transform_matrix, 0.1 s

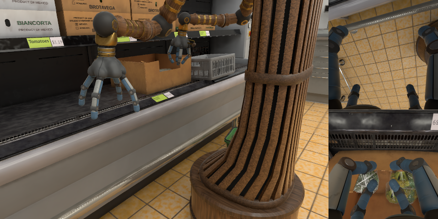R 607 -180 849, 24 -3 -97, 69 71 15, 50, tips 0 -34 179, 35 0 179, 0 35 179, -35 0 179. L 294 624 799, 6 5 -100, 51 -86 -1, 195, tips 0 110 179, 110 0 179, 0 -110 179, -110 0 179. Camera -405 1072 1052, 64 -69 -33, -74 -67 -3
right matrix: -0.689 0.685 0.235 0.607 0.701 0.713 -0.025 -0.180 -0.185 0.147 -0.972 0.849; gripper: 0.050; thumb: 0.000 -0.034 0.179; index: 0.035 0.000 0.179; middle: 0.000 0.035 0.179; ring: -0.035 0.000 0.179
left matrix: 0.857 0.512 0.060 0.294 0.509 -0.859 0.053 0.624 0.079 -0.015 -0.997 0.799; gripper: 0.195; thumb: 0.000 0.110 0.179; index: 0.110 0.000 0.179; middle: 0.000 -0.110 0.179; ring: -0.110 0.000 0.179

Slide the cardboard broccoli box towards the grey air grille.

right matrix: -0.685 0.688 0.239 0.633 0.706 0.708 -0.015 -0.146 -0.179 0.158 -0.971 0.833; gripper: 0.049; thumb: 0.000 -0.035 0.179; index: 0.035 0.000 0.178; ring: -0.035 0.001 0.178
left matrix: 0.857 0.512 0.061 0.294 0.509 -0.859 0.053 0.625 0.079 -0.014 -0.997 0.798
